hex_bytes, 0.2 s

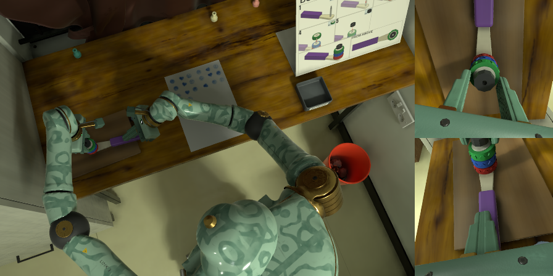R -267 1180 344, -71 63 -29, -38 0 93, 0. L -391 1142 313, 1 100 -1, 4 -1 -100, 38. Base. Camera 1223, 0 96 28, 100 0 0

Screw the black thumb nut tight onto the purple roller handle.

800800800800800800FFF806801800800800800DF5800800800
